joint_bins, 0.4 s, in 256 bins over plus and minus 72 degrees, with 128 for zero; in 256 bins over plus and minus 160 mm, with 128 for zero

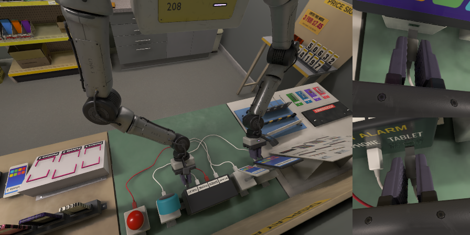R joints 10 14 -74 72 -39 -53 -84, 350 -48 59, 72 2 -70, 3 -100 0, 14. L joints -3 41 -54 80 -42 -31 -79, 339 329 59, 70 2 -71, 3 -100 0, 14. Torso joints 716. Base. Camera 502 -205 788, -54 24 -81, 30 95 8

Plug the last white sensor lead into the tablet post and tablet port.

130 127 129 126 130 130 127 1 131 127 127 126 131 129 126 1 128 128 128 128
